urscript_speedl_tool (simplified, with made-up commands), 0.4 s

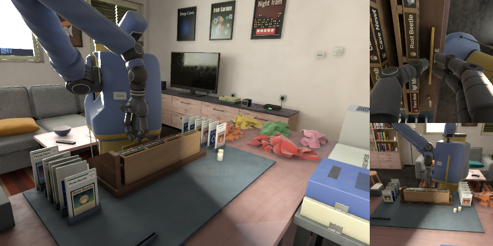R -196 335 901, -5 100 3, -74 -6 67, 8, tips 0 -16 176, 15 15 177, -15 13 177. Base. Camera 436, 1 28 96, 100 -4 0

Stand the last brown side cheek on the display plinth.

speedl(in_tool([-0.014, -0.003, -0.053, -0.01, 0.01, 0.05]), a=5)
rq_move(213)
set_thumb([0.000, -0.022, 0.000])
set_index([0.000, 0.027, 0.000])
set_middle([0.000, 0.025, 0.000])
set_base([0.000, 0.000, 0.000])
